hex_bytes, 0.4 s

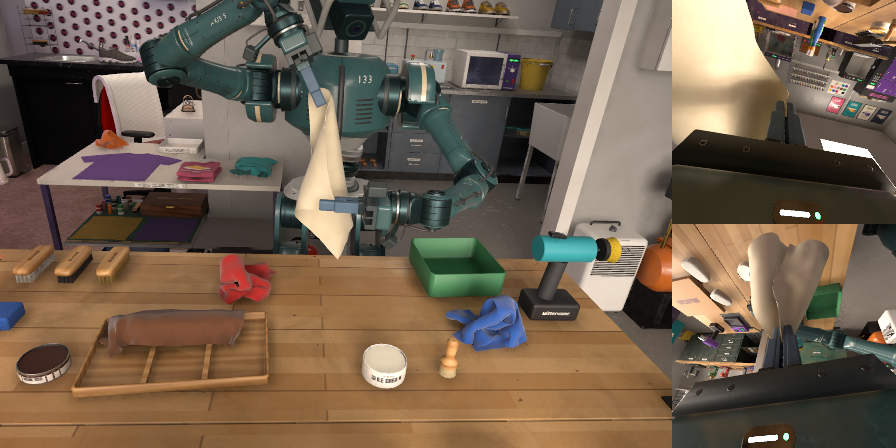R -23 162 899, 47 86 -18, -2 21 98, 2. L -1 339 809, -100 0 0, 0 0 -100, 2. Base. Camera 604, 2 43 90, 100 -6 0

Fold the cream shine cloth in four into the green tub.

86682A8628048267F4FE57A77A97167E4960824FFF800800800
